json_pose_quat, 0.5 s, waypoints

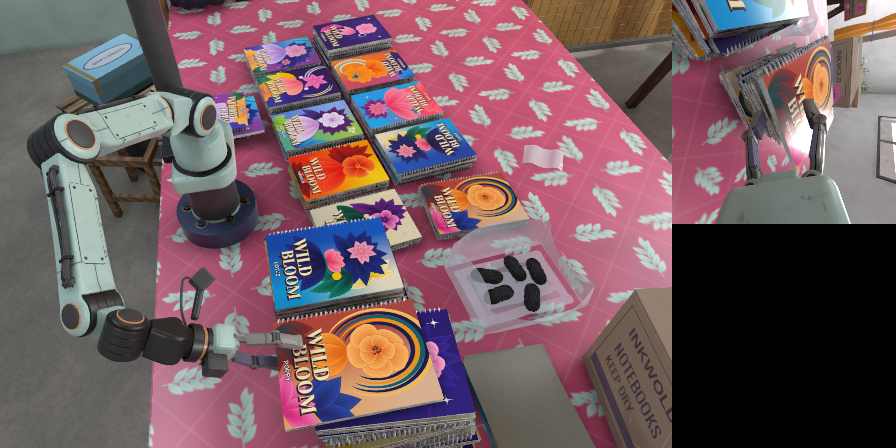R 104 -460 223, 84 0 -55, 55 -1 84, 46. Camera 127 -778 847, 11 64 -76, 98 -19 -2
{"arm": {"position": [0.104, -0.460, 0.223], "rotation": [0.337, 0.623, 0.620, 0.338], "gripper": 0.046}}

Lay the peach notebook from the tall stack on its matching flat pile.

{"arm": {"position": [0.104, -0.459, 0.222], "rotation": [0.338, 0.623, 0.621, 0.335], "gripper": 0.000}}
